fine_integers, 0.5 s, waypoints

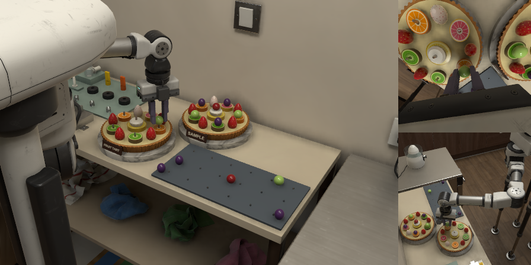R 767 153 90, 0 0 -100, 86 -50 0, 25. Base. Camera -147 -550 729, 73 45 -51, 54 -84 3
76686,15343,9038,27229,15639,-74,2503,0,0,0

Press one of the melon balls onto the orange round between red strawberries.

76683,15299,6523,27218,15633,-45,1304,5,15,0
